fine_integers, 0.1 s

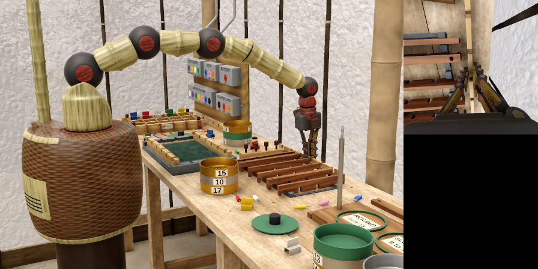R 749 -421 32, 5 -2 -100, 92 -38 6, 9. Base. Camera -834 -1438 605, 68 69 -25, 71 -71 -3
74867,-42098,3237,25685,17186,498,918,0,0,0

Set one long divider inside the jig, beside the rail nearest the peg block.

74921,-42135,4143,25666,17214,500,0,-9,-5,0
